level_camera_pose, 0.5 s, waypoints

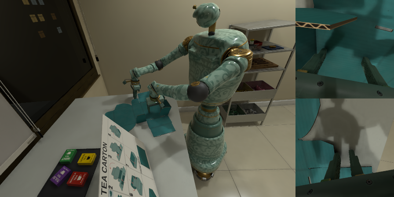R -189 616 999, -18 98 -7, -36 0 93, 20. L -23 614 793, -6 97 25, -97 0 -24, 80. Base. Camera 631, -7 54 84, 99 13 0
R453654500482598493464500593020 L494654448494597525403500476080 B500500500

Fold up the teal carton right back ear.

R455651498472595484493515599021 L494656448495597525403501477080
